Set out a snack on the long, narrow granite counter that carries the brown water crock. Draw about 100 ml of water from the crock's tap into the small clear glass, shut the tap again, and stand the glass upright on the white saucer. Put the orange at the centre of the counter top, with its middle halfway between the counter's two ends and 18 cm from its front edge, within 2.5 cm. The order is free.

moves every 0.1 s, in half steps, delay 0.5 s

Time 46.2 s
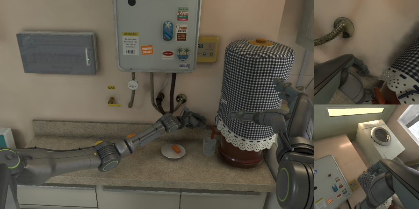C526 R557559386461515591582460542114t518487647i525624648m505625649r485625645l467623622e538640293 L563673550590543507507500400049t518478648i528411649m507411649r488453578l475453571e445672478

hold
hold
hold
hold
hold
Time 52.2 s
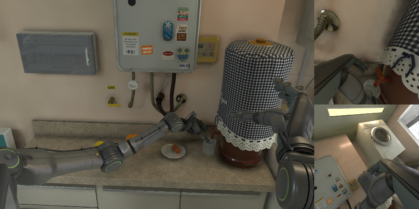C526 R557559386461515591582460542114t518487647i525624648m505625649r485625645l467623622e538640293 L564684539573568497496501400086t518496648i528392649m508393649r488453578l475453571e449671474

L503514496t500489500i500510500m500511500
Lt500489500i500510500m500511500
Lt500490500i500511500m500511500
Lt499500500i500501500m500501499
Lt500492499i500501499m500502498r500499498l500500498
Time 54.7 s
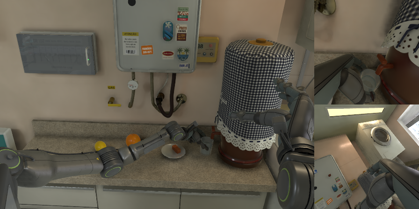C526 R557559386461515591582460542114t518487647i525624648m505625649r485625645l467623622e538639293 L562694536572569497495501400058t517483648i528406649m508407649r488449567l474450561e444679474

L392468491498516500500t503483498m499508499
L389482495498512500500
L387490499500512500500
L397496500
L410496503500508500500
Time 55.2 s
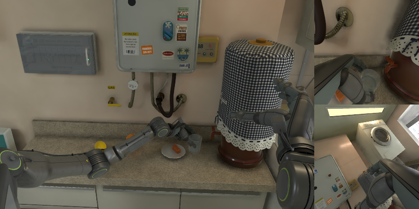C526 R557559386461515591582460542114t518487647i525624648m505625649r485625645l467623622e538639293 L545687533571569491487501401058t517483648i528406649m508407649r488449567l474450561e426684483

L434498500
L454496500
L476496499
L488496497
hold
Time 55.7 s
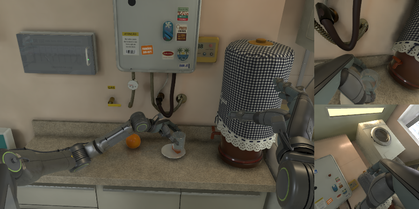C526 R557559386461515591582460542114t518487647i525624648m505625649r485625645l467623622e538640293 L523684533571569486480501402058t518483648i528406649m507407649r488449567l474450561e402684492

hold
hold
hold
L500502498
L500512500500502502500
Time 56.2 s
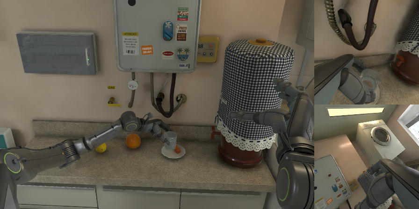C526 R557559386461515591582460542114t518487647i525624648m505625649r485625645l467623622e538640293 L516684533570569484478500403058t518483648i528406649m507407649r488449567l474450561e396683494

L500524500
L500532500
L500534500500500502500
L502530502500500504500
L506520503498500504500
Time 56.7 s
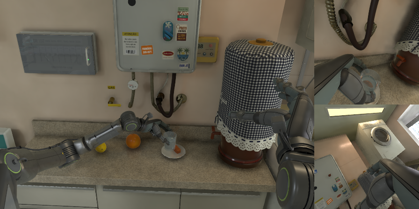C526 R557559386461515591582460542114t518487647i525624648m505625649r485625645l467623622e538640293 L516685533570569484478500403058t518483648i528406649m507407649r488449567l474450561e396683494

L508512503497500506500
L509506505495500507500
L508506503t501487499i500506500m500506499
L504502502498500504500t500496500i500502500m500502500
L502498500t500501500i500499500m500499500
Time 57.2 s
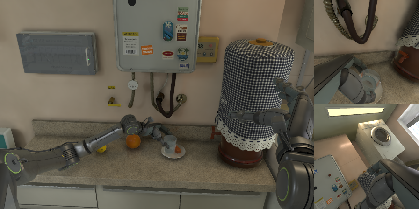C526 R557559386461515591582460542114t518487647i525624648m505625649r485625645l467623622e538640293 L516692534569571483477499403058t518483648i528406649m507407649r488449567l474450561e396686492

hold
Li500499500m500499500
Lt500501500i500499500m500499500
Lt500503500i500497500m500497500
Lt500507500i500494500m500493500r500501502l501502502
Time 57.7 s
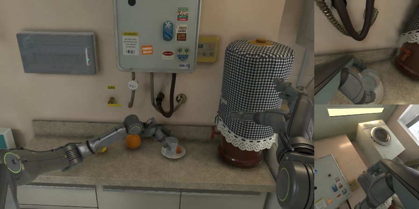C526 R557559386461515591582460542114t518487647i525624648m505625649r485625645l467623622e538640293 L518694535566573481477496403060t518484648i528406649m507407650r488449567l474450561e400685491

Lt500508500i500491500m500491500r501504504l500501503
Lt500509500i500490500m500489500r500502507l501502507
Lt500507500l500501505
L500498498t500504500r500500503l500500504
Lr500500502l500500502
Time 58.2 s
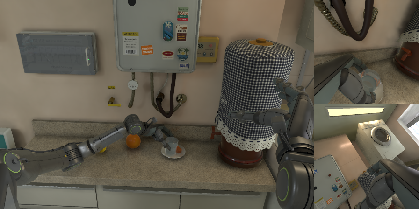C526 R557559386461515591582460542114t518487647i525624648m505625649r485625645l467623622e538640293 L518694535566573481477496403066t518487648i528402649m507404649r488449567l474450561e400685491

Lr500500502l501500502
Lr500500502
Lr500500503l501501501
Ll500501501
Ll500501501
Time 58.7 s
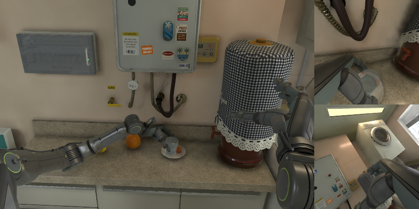C526 R557559386461515591582460542114t518487647i525624648m505625649r485625645l467623622e538640293 L518694535566573482477496403088t518497648i528392649m507391649r488452574l474452568e400685491

hold
L498494496
L494490499
L486482500
L474470505
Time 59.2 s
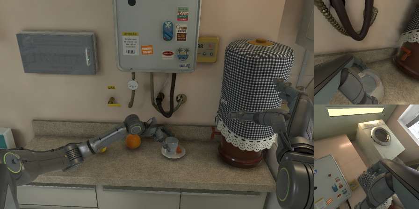C526 R557559386461515591582460542114t518487647i525624648m505625649r485625645l467623622e538640293 L518694535566573482477496403088t518498648i528391649m507391649r488452578l474453570e400685491

L459454509
L443442509500496500500
L428434507500494502500
L413436496500486504500t500504500i500496500m500496500
L398442486503478506500t500507500i500493500m500492500
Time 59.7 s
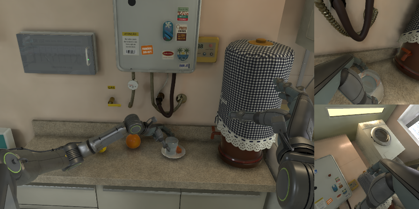C526 R557559386461515591582460542114t518487647i525624648m505625649r485625645l467623622e538640293 L517693536566573482477496403088t518498648i528391649m507391649r488452578l474454571e399684492

L384452476505468507500t500507500i500493500
L376458471505464509500
L370466475505460511500i500498500
L369478485505460511500
L372498505505458511500m500499500
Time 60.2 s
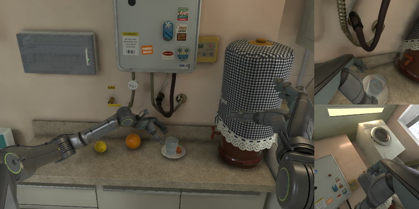C526 R557559386461515591582460542114t518487647i525624648m505625649r485625645l467623622e538640293 L505682537566574485482496402093t518500648i528389649m507389650r488452578l474454571e385675499

L378518525505460511500
L392536541505462511500
L411546551505468509500
L433544548503474508500
L454536538503482506500
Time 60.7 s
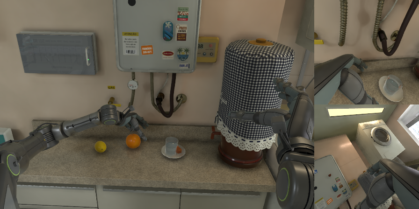C526 R557559386461515591582460542114t518487647i525624648m505625649r485625645l467623622e538640293 L480675534562578505508500400104t518506648i528383649m507384649r488452578l474454571e365662503

L472522521
L485510510
hold
L496498498500498502500
hold
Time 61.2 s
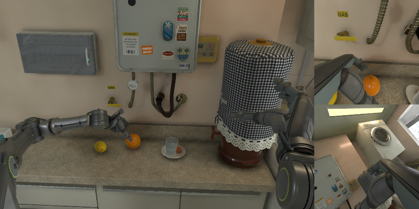C526 R557559386461515591582460542114t518487647i525624648m505625649r485625645l467623622e538640293 L461683543555581521530504405105t518506648i528383649m507383650r488452578l474454571e355659502

hold
hold
L504504502t500499500i500502500m500501500
L513516505i500501500m500499500
L523532509t500495501i500502501m500502500r500500499
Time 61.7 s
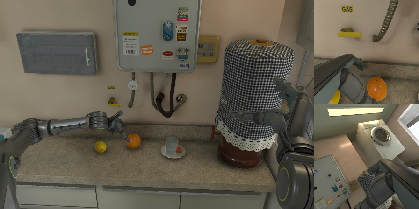C526 R557559386461515591582460542114t518487647i525624648m505625649r485625645l467623622e538640293 L458686546553582523534505406105t518506648i528383649m507383650r488452578l474454571e354660502

L532546512t500499500i500501500m500501500r500500501
L536556514i500499500m500499500r500500501
L538558514t500497500i500501500m500501500r500500499l501500499
L533548510t500500499i500500499m500501500r500500499l501500500
L525536507t500497500i500504500m500505500r500499500
